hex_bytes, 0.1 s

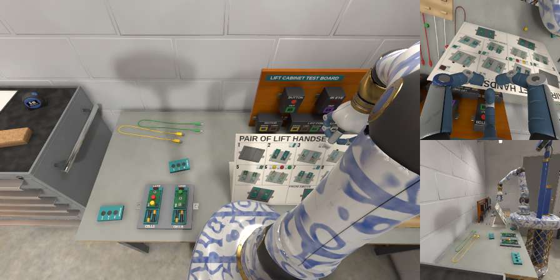R 364 493 343, -2 100 0, -95 -1 30, 23, tips 0 -20 132, 17 9 132, -17 10 132. Base. Camera 794, 0 82 58, 100 0 0

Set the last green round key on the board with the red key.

7CC6CE7FC7FF7FF7E6D73800800800800800800800800800800800800
